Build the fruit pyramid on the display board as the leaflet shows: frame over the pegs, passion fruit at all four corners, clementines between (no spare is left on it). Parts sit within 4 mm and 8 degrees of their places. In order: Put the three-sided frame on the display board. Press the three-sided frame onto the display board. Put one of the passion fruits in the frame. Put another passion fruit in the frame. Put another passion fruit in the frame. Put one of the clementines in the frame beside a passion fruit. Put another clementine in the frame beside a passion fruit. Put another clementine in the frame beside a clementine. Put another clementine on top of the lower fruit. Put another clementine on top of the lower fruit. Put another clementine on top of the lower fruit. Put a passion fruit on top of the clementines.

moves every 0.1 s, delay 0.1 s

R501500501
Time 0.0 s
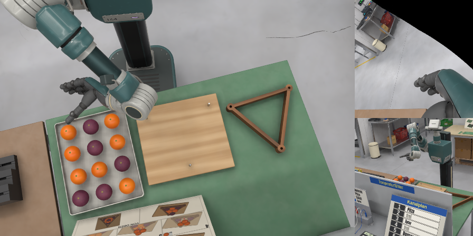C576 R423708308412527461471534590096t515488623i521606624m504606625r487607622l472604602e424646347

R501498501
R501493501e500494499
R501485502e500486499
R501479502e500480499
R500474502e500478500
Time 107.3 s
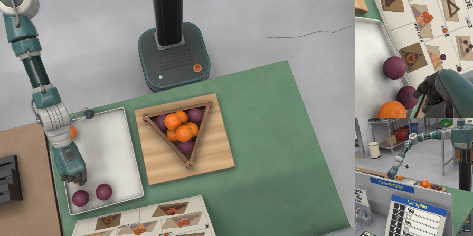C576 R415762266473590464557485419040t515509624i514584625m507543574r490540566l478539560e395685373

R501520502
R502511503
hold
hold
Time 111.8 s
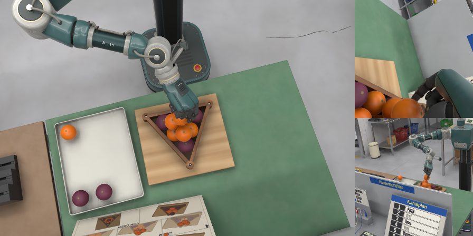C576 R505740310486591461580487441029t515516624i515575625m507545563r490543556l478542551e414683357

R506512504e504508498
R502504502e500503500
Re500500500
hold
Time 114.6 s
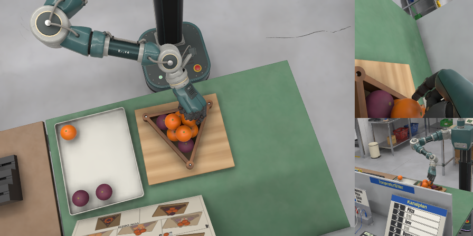C576 R508753311486591461580487441034t515513625i515578626m507545563r490543556l478542551e417690356

Ri500502500m500499502r500499501l500499501
Rt499500500m500499505r500500503
Rt500501500m500500506r500499504l501498505
Rm500500506r500497505l501499504
Rm500500505r500498506l501498504
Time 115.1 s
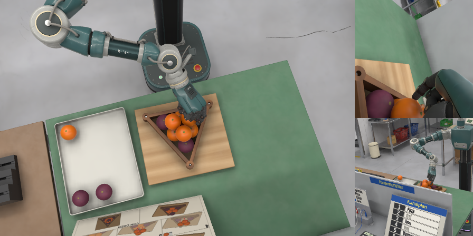C576 R508753311486591461580487441035t515513625i515580626m507545568r490542560l478540554e417690356

R501498501m499499505r500499505l501499504
R501490501l500500504e499492499
R499480500t500498500i500503500r500500502l500500502e496487500
R490470493t500496500i500504500e488481504
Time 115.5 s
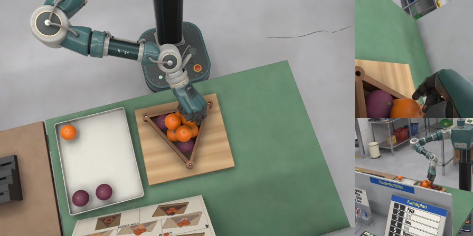C576 R508751310486591461580487441034t515513625i515580626m506544574r490540565l479539559e416687356

R479466484e481479509
R468471475499503499500i500502500e477481513
R461481469499505498500
R458490466498509497500
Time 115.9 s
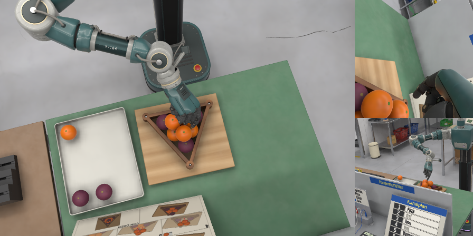C576 R498739303486591461578485439039t515509625i515584626m506544574r490540566l479539559e408680361

R458493465498512497500
R458496465498513497500
R457496465497513497500e488498510
R457498465497512497500
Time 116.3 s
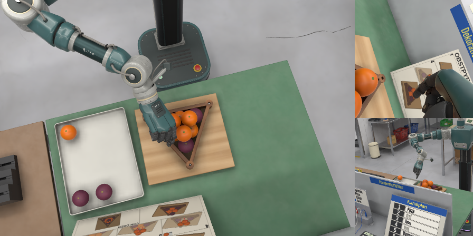C576 R480737288484591461567481428040t515509625i515584626m506544574r490540566l479539559e402680366

R457499465497512497500
R457500465497512496500
R457501465497512496500
R457503465497513497500
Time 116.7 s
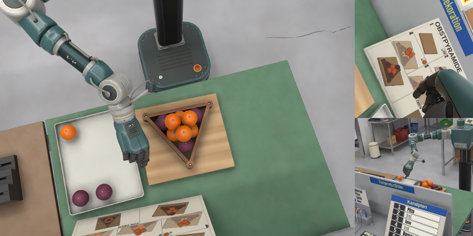C576 R462737273481590460552475419040t515509625i515584626m506544574r490540566l479539559e400681368

R458506465497512497500e504503497
R459511466498509498500e507504494
R461517468499505499500e509505493
R471530477499503500500e512512491
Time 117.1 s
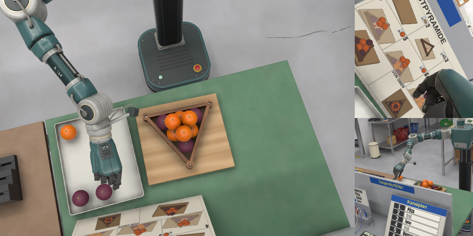C576 R444740259479590461539471412040t515509625i515584626m506544574r490540566l479539559e402683366

R483539486
R493539495499500500500
R499529499
R501515502
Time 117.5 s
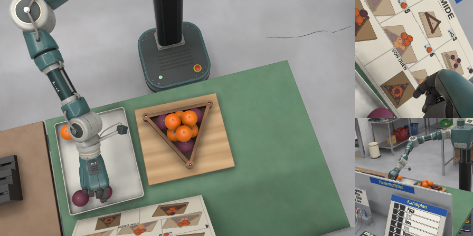C576 R437755253479590461538471412040t515509625i515584626m506544574r490540566l479539559e406689363

hold
hold
hold
hold
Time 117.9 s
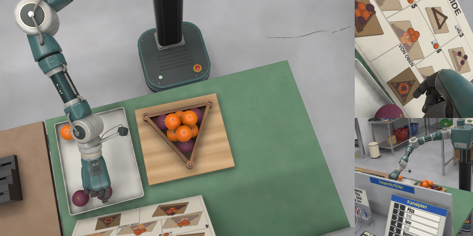C576 R437758253479589461538470412040t515509625i515584626m506544574r490540566l479539559e406690363

R502511501
R503522500
R502527500
R502521500
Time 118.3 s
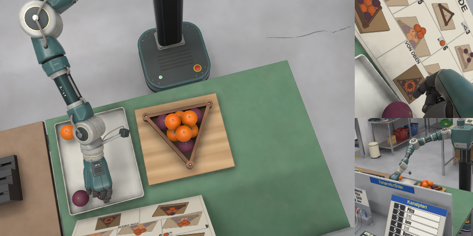C576 R437765253479589461538471412040t515509625i515584626m506544574r490540566l479539559e409695362

R501512502
R501503502
hold
Rt500502500i500498500
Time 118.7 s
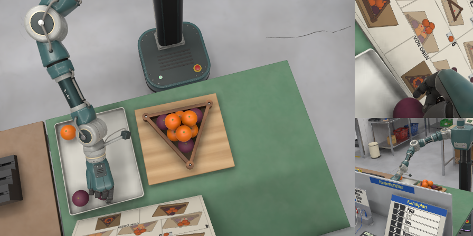C576 R437768253479589461538471412040t515509625i515584626m506544574r490540566l479539559e410697362

Rt500508500i500492500
Rt500511500i500489500
Rt500510500i500488500
Rt500500499i500498500
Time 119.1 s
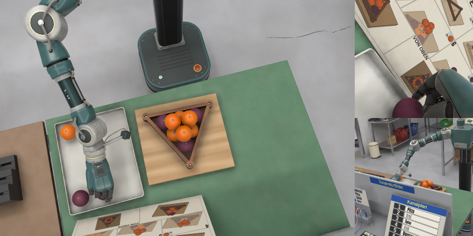C576 R437768253479589461538471412030t515515625i515578626m506543574r490540566l479539559e410697362

Rt500504499i501494499m500500499r500500499l500501499
Rt501509499i502490498m501500497r500500497l501501497
Rt501511499i501489498
Rt501513498i501488498m500500497r500500497l501501497
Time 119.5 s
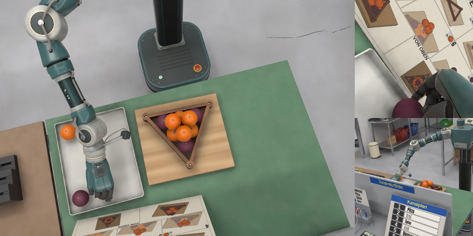C576 R437768253479589461538471412030t515515624i515576625m507543572r490540563l479540557e410697362

Rt501513498m500500497r500500497
Rm500500497r500500497l500500498
Rm500500497r500500497l500500498
hold
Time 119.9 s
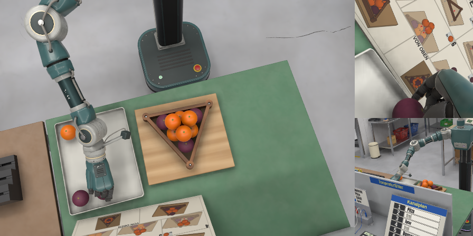C576 R437768253479589461538471412029t515516624i515576625m506544567r490540560l479540554e410697362

Rm500500497r500501497l500501498
R501497502
R501489502m500500497l500501498
R501477502m500501498r500501499
R500462502
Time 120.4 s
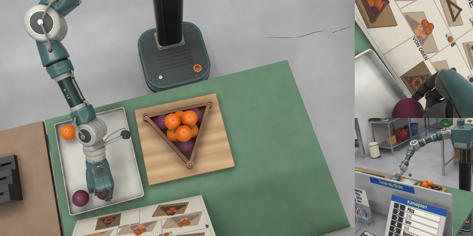C576 R437765253479589460538470412029t515516624i515576625m506544564r490541557l478541551e408695363

R500450502e490469500
R501442502m500501499r499501499
R504442505
R515451514501499500500
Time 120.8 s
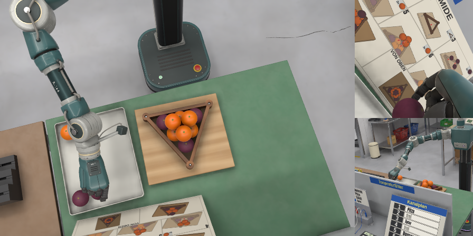C576 R437745253479589460538470412030t515516624i515576625m506545563r490542556l478541551e403682364

R527460524501498500500
R537473532501494500500
R541483536500490500500
R543491538501488500500e493494506
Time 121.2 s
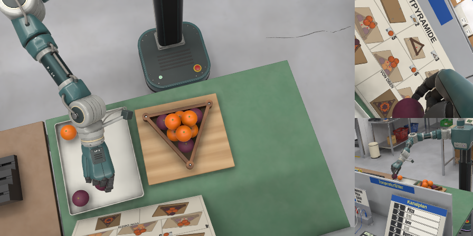C576 R449731262481590460542471414030t515516624i515576625m506545562r490542556l478542551e399678368

R544495539501487500500
R545497538501486500500
R545499538501486500500
R544500538501486500500
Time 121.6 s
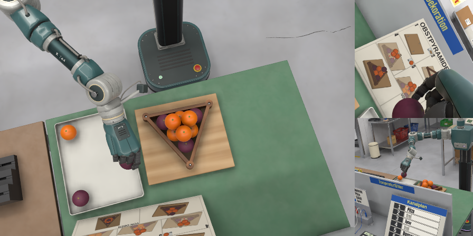C576 R467729277489590458558471423030t515516624i515576625m506545562r490542556l478542551e398677369

R544501539501486500500e503499497
R544501539501484500500e504497496
R544502538502484500500
R543505538501488500500
